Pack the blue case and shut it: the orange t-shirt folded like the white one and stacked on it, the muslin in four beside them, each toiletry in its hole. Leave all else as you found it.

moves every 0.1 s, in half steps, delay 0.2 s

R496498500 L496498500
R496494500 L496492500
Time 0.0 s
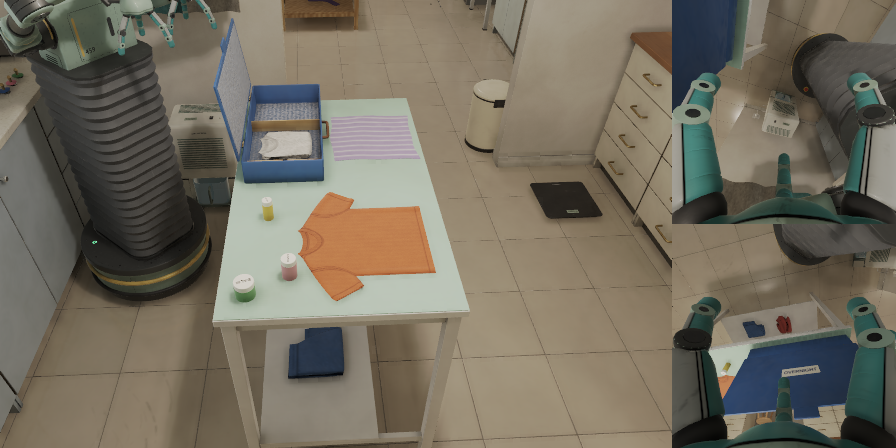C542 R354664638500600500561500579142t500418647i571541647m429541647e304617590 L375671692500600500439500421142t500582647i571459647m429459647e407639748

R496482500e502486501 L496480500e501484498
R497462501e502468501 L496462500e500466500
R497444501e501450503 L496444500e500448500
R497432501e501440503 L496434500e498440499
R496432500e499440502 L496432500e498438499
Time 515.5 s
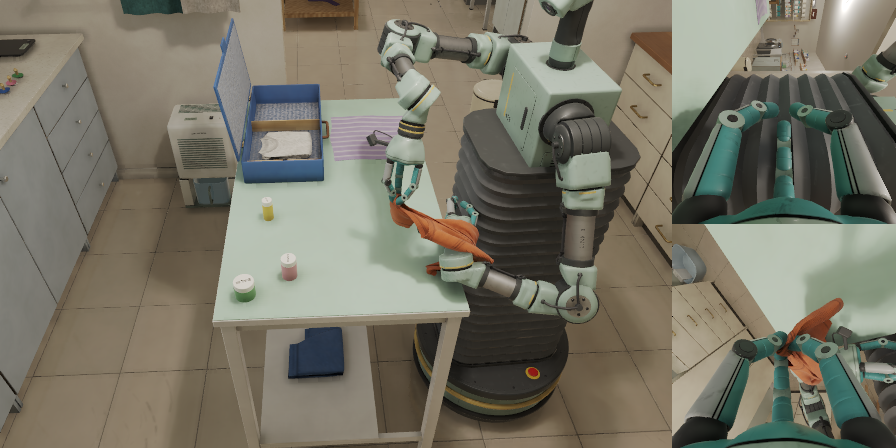C542 R533700498482593468584531544000t500497647i501510646m489502649e540642587 L581736534516499599451413507015t500516647i514492647m487492646e639743457

R451494514499510502500 L466498498497498501500 B487492518
R450494516499510502500 L462498497497498501500 B486492519
R448496515500510500500 L461498495498498499500 B486491519
R448494515500510500500 L463498496498498499500 B486491519
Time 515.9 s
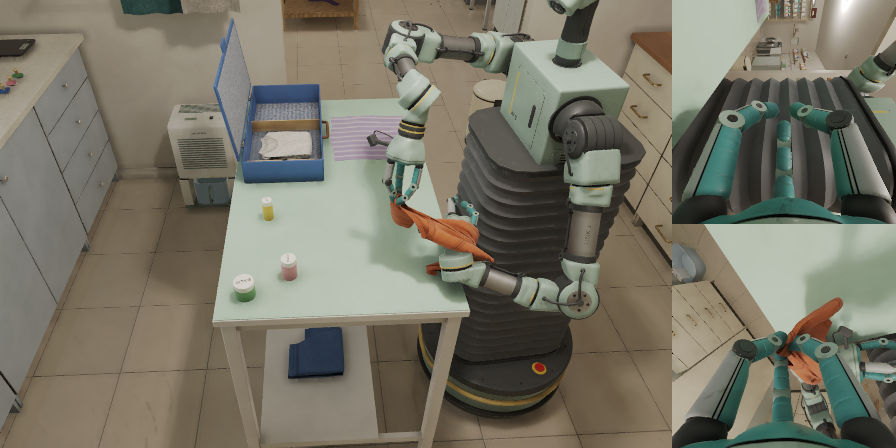C542 R534700498482593468584531544000t500497647i501510646m489502649e543643587 L581737535516499599451413507015t500516647i514492647m487492646e640743460

R446494516499510502500 L462498497497498498500 B486491519
R446494516499510502500 L460498496496498500500e458500507 B485491518
R448494515499510502500 L462496497497498501500e458500507 B486492518
R450494516499510502500 L462496497497498501500 B487492518
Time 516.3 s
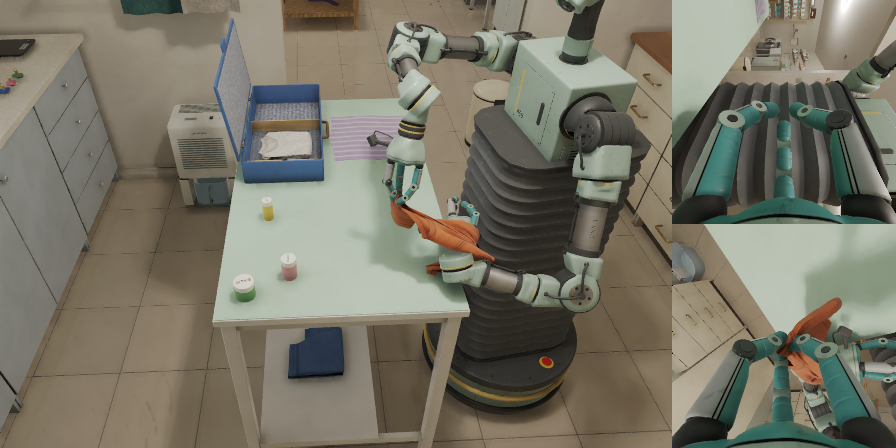C542 R534701498483593468584531544000t500497647i501510646m489502649e546644587 L582737534516499599451413507015t500516647i514492647m487492646e642742464

R452494513502510501500 L464498497497496501500 B487492517
R452494513500508500500 L465498495497496498500 B488493515
R458494514500508500500 L471498498497496501500 B489494514
R464494513499508502500 L473498497498496499500 B490494513
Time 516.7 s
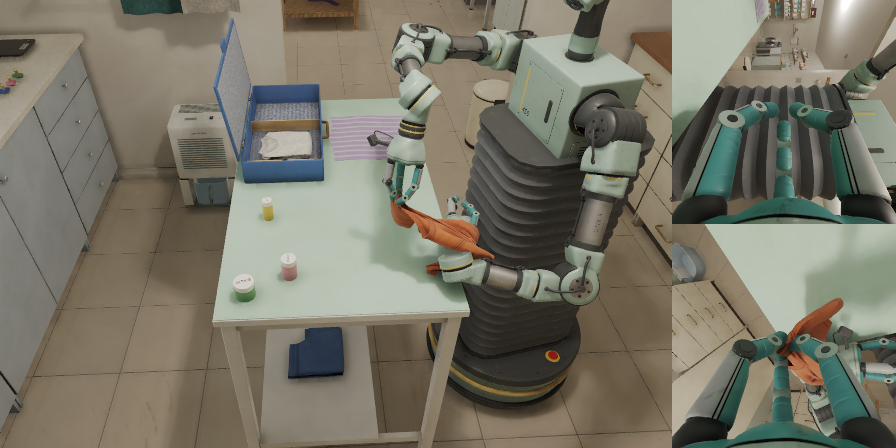C542 R534701498482593468584531544000t500497647i501510646m489502649e549645588 L581736535516499599451413507015t500516647i514492647m487492646e642741468

R468496510 L476500497497494501500 B491494511
R473494509499506502500 L480498497496494500500 B493495509
R478494510 L484498499 B495497508
R482494506500504500500 L489498498498492499500 B496498506
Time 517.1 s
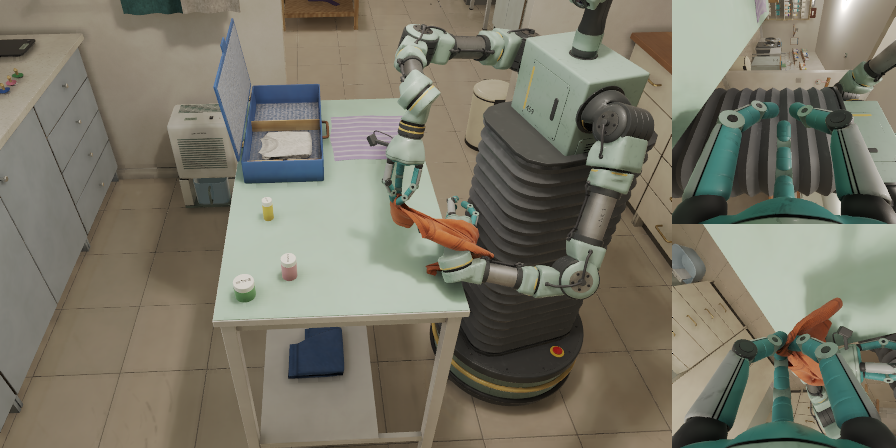C542 R534701499482593468584531544000t500497647i501510646m489502649e552645588 L581736535516499599451413507015t500516647i514492647m487492646e642739471

R488494504 L492500497 B497498503
hold
L502498501
hold
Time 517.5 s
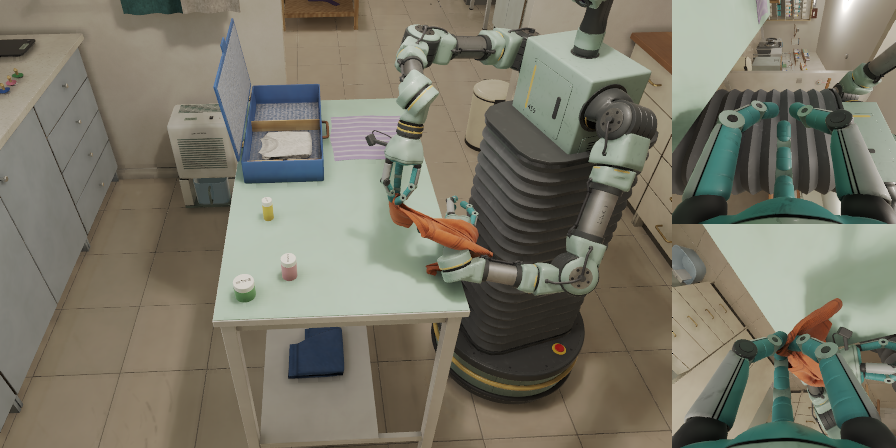C542 R533701499482593469585531544000t500497647i501510646m489502649e553645587 L581736535516500599451413508015t500516647i514492647m487492646e642738472

hold
hold
hold
L502496504500500500500
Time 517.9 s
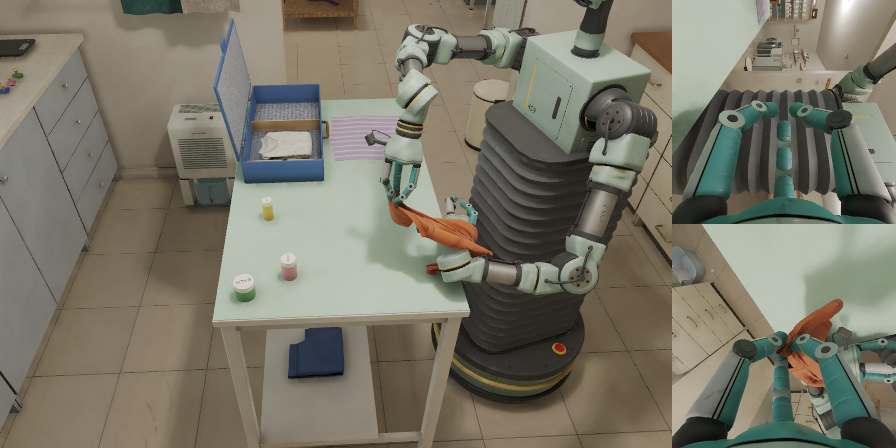C542 R532701499482593469585531544000t500497647i501510646m489502649e553645588 L581736535516500599451413508015t500516647i514492647m487492646e642738473

R504496505 L508496503500502500500
R508504503 L515494502503504499500
R511514502 L526492500503504499500
R516520501 L534490498506508499500
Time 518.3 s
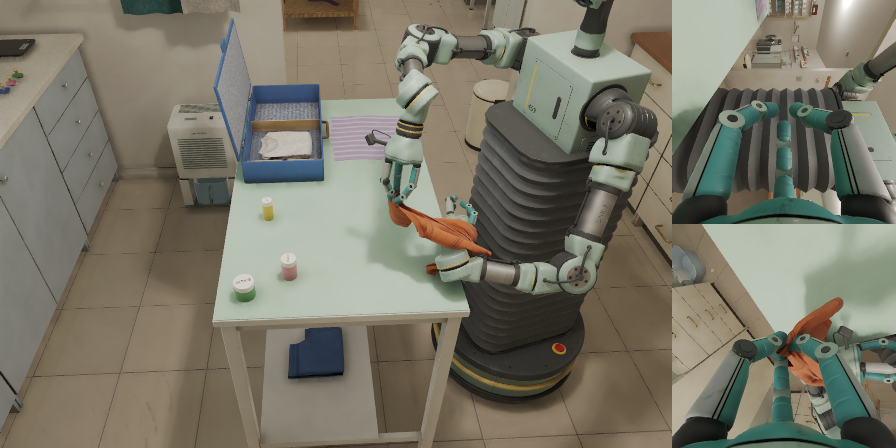C542 R532700499482593469585531543000t500497647i501510646m489502649e553645588 L581736535519499598451413509015t500516647i514492647m487492646e640737472

R519524500 L543488496506510499500
R519528500 L546486494507514497500
R521532501 L552484492507516497500
R523534500 L555482492507518497500
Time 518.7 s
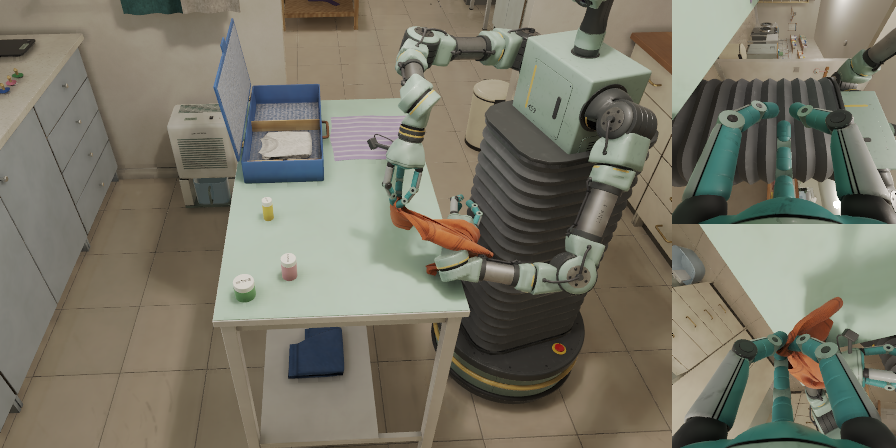C542 R534704499482593469585531543000t500497647i501510646m489502649e553647588 L585735535526496597451413510015t500516647i514492647m487492646e641736471

R526536500 L556482490509518496500
R527534498 L557482488509518496500
R527536498 L556482486508520495500
R528536496 L557482484508520495500
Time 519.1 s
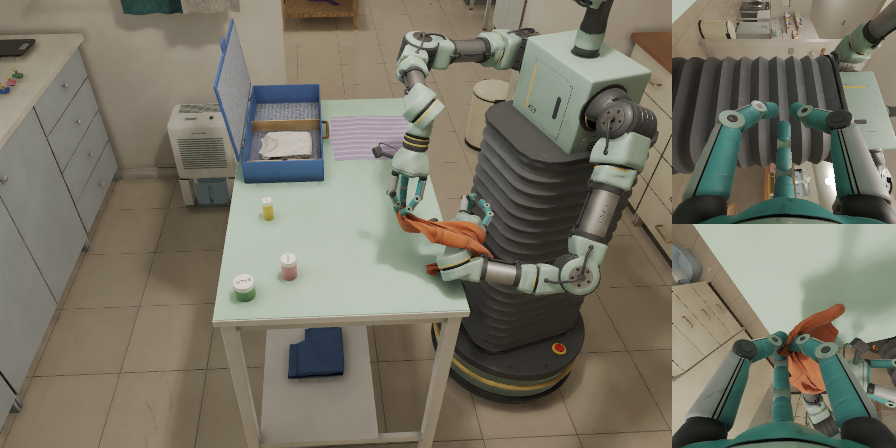C542 R537710498482593469585531543000t500497647i501510646m489502649e552650587 L594733533538491592451414512015t500516647i514492647m487492646e641735469

R527534498 L555480480506520494500
R527532498 L553482479506518494500
R529528499 L550482477506516494500
R527526498 L547484477506514494500
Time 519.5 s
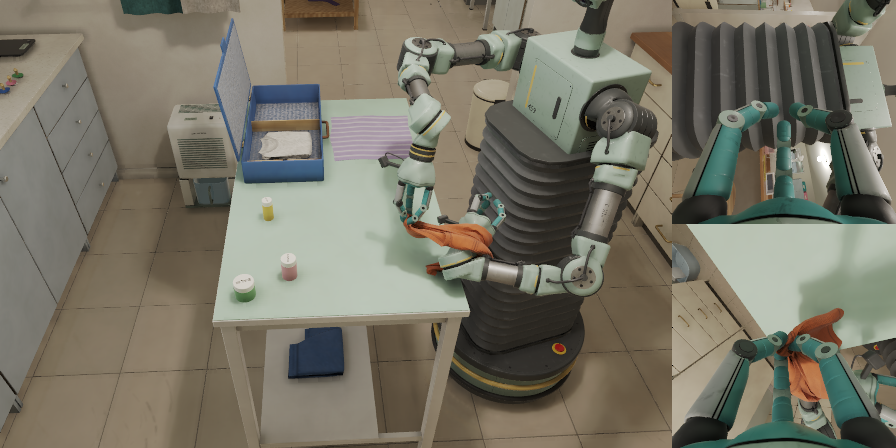C542 R541716497482593469585531543000t500497647i501510646m489502649e552654586 L603730530551486585451414515015t500516647i514492647m487492646e642733466

R524522499 L542484479505512496500
R522518499 L536486480503508495500
R516514501 L527490484502504497500
hold
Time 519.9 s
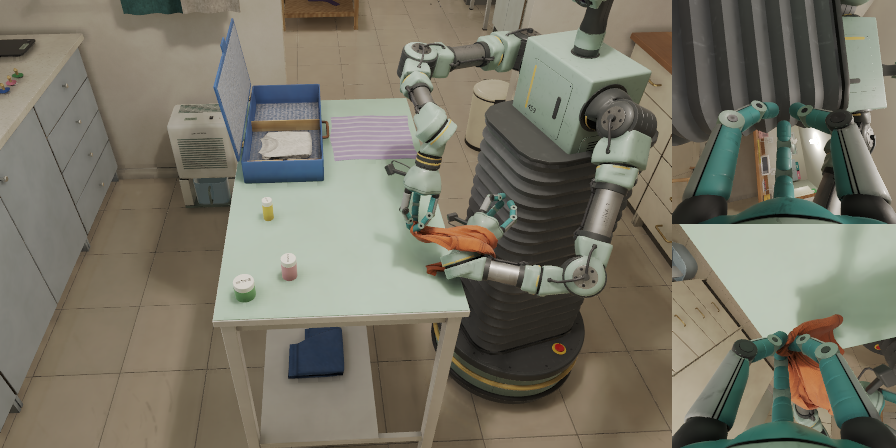C542 R545721496482593469585531543000t500497647i501510646m489502649e553657585 L610728526561480577451415517015t500516647i514492647m487492646e642731463

L506496487
R501492506 L496498495496494500500
hold
L441566390432394481500
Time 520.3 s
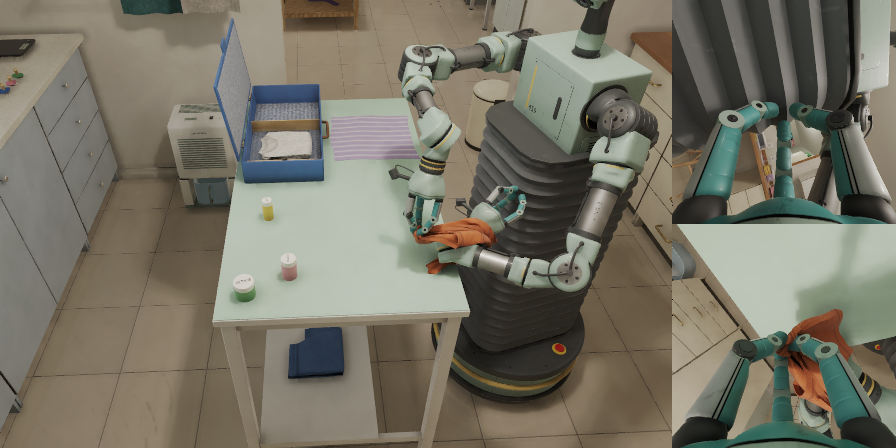C542 R548723495482593469585531544000t500497647i501510646m489502649e553658584 L620723534581468548457411514016t500516647i514492647m487492646e633733472

Rt500528477
Ri472470467
L540480523517522492500e478500524 B500500500
hold
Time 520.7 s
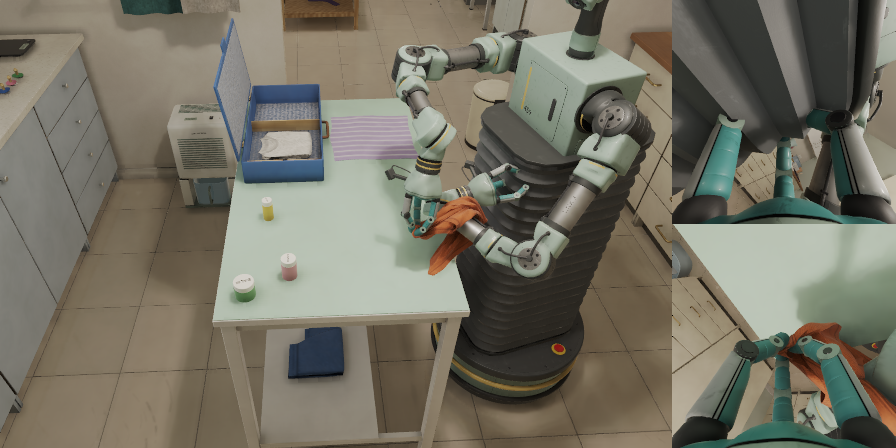C542 R546723496483594469585530544001t500499646i500513645m489503649e552656585 L620717537594481530476404516016t500516647i514492647m487492646e622730476

L493480515
L451518500479470515500 B500500500
R491486504t500525479i473469469
hold
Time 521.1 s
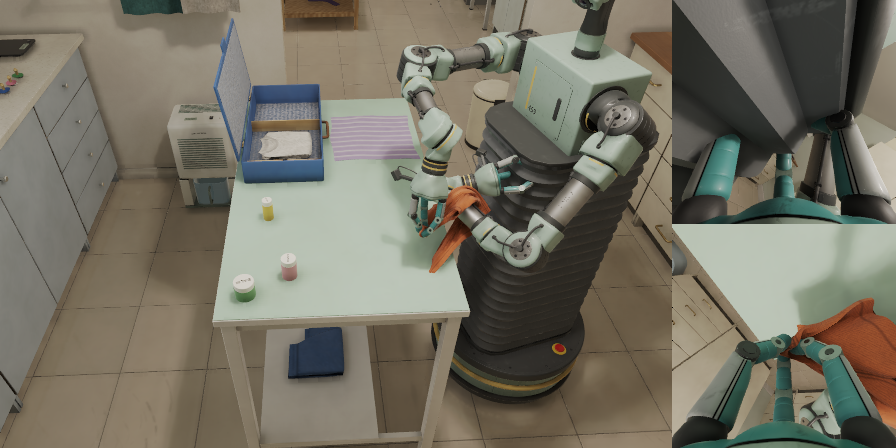C542 R548724496485594470585528545004t500501645i499515644m488506649e552657585 L622710539597475502475404511016t500516647i514492647m487492646e610726485

hold
hold
hold
hold
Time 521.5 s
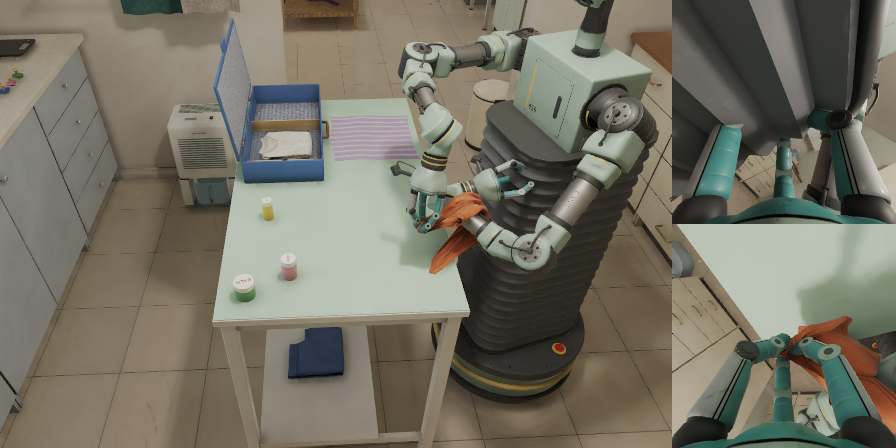C542 R549721497483593469584530544003t500501645i499514644m488505649e553657585 L627714539596476516474404511016t500516647i514492647m487492646e619730480

hold
hold
hold
hold
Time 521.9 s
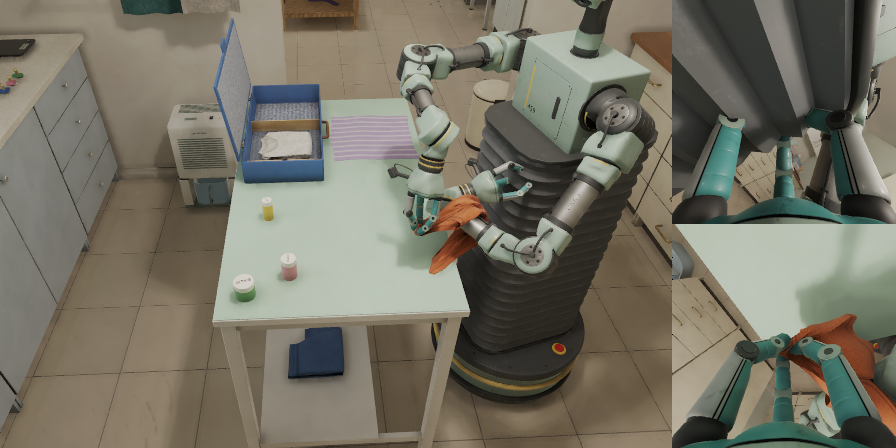C542 R547722497483594469585530544002t500501645i499514644m488505649e553657585 L625715539595476520474404511016t500516647i514492647m487492646e620731480

hold
hold
hold
hold
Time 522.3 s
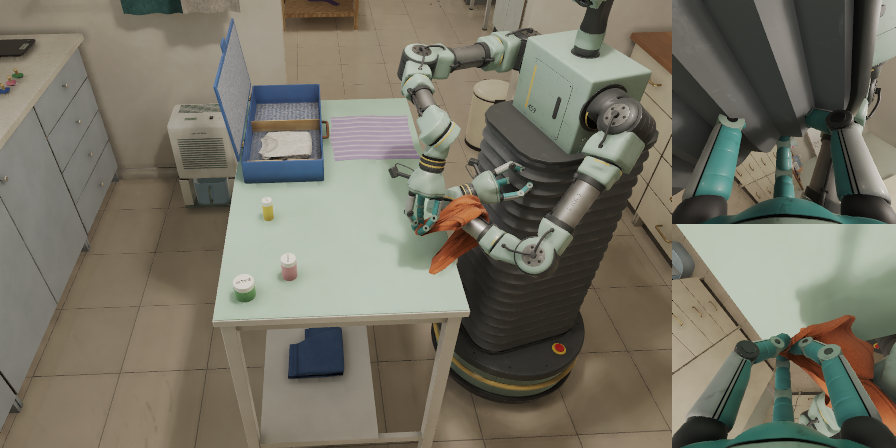C542 R548722496483594469585530544002t500501645i499514644m488505649e553657585 L625715539595476520474404511016t500516647i514492647m487492646e620731480

hold
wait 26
R500496504 L492496514500496500500
R500496507 L479496522500492500500e476486504
R503496511 L467496531500486500500e468480506
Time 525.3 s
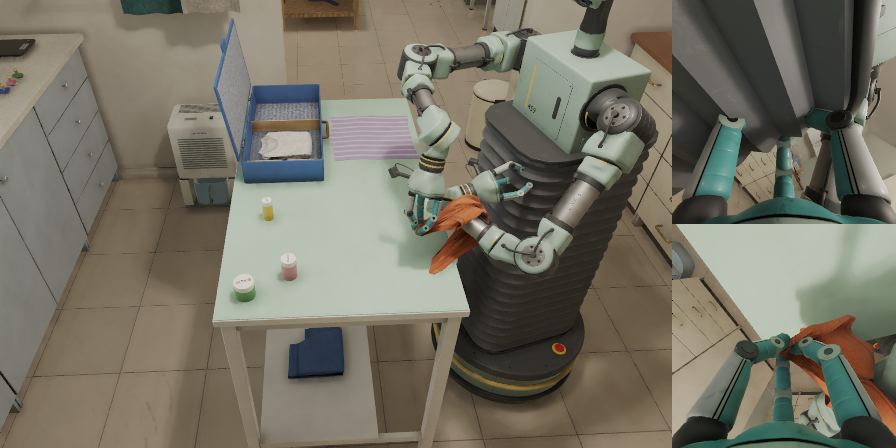C542 R548722496483594469585530544002t500501645i499514644m488505649e553657585 L625715539595476520474404511016t500516647i514492647m487492646e620731480

R503496511 L461496537500484500500e465476504
R504496512 L457496539500480500500e467478508
R505498510 L457496542500478500500e470482510
L458496545500476500500
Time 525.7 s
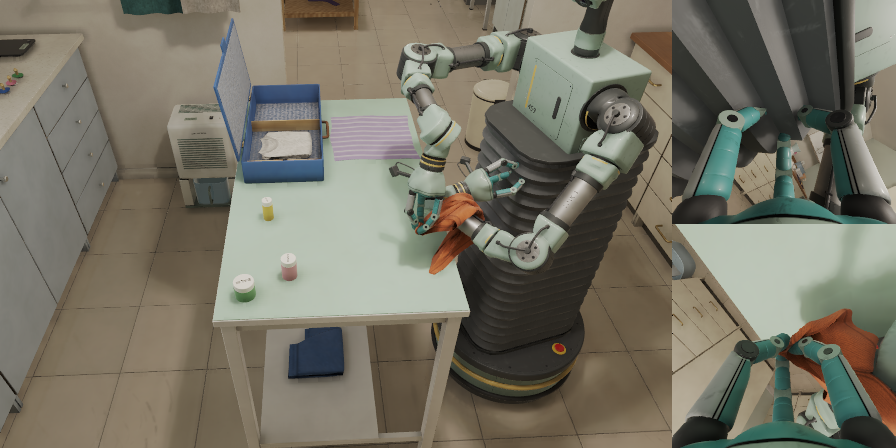C542 R548722497482593469585531544002t500500645i499513644m488504649e552657585 L619715544593476526473404509016t500516647i514492647m487492646e617729481

L458496549500474500500
L458498552500472500500
R502496504 L458498556500470500500
L460498560500470500500
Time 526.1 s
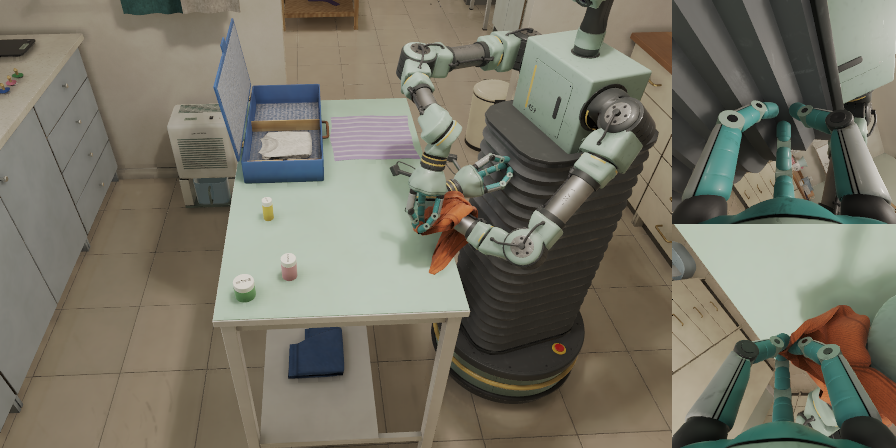C542 R548722498482593469585531543001t500500645i499513644m488504649e552657586 L612715551589476538472404505016t500516647i514492647m487492646e614728483

R502496504 L463498559498470499500
L475498543498478499500
L487498525
hold
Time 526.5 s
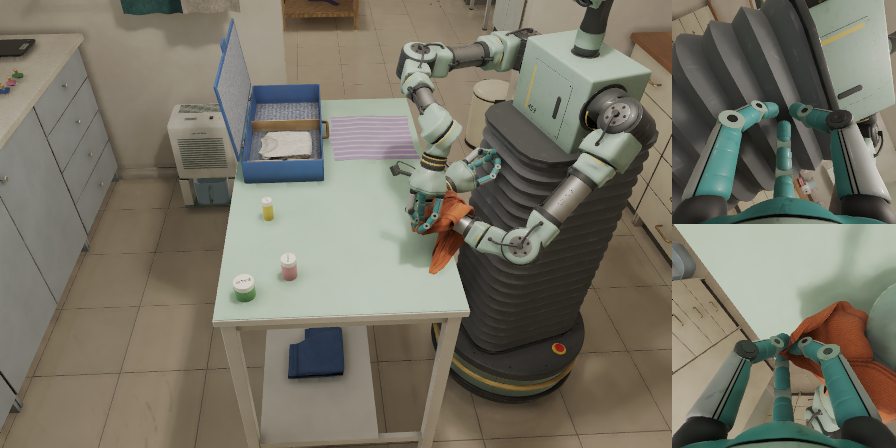C542 R548722498482593469585531543001t500500645i499513644m488504649e552657586 L605715561582476552471404501016t500516647i514492647m487492646e614731488

hold
hold
hold
hold
L502498504
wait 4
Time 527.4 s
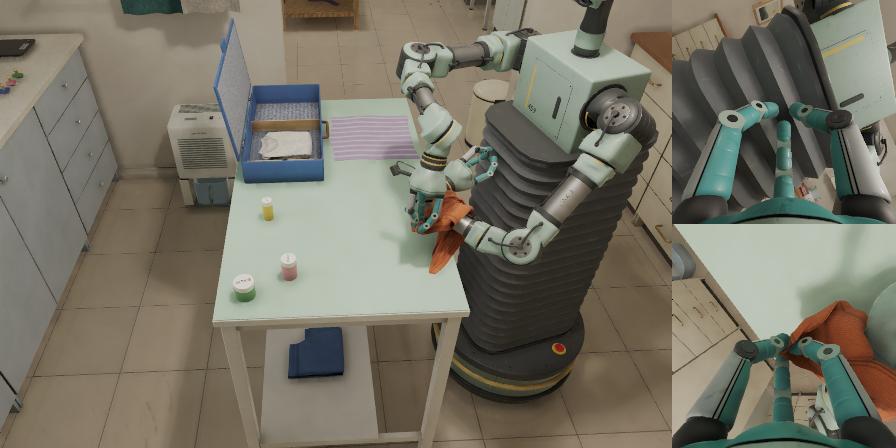C542 R548722498482593469585531543001t500500645i499513644m488504649e552657586 L604715562580476555471404500016t500516647i514492647m487492646e615732490

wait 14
L491498522500488500500
L478500543500478500500
L466500559500468500500
L461500563499466502500
L459500559500464500500
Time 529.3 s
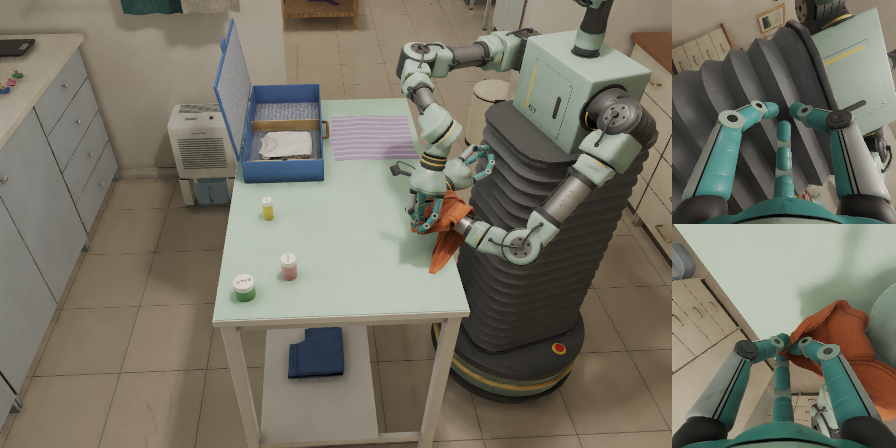C542 R548722498482593469585531543001t500500645i499513644m488504649e552657586 L602715566576476561471404498016t500516647i514492647m487492646e615733491

L457500553500464500500
L454500547500462500500
L453500541500462500500
L452500536500462500500
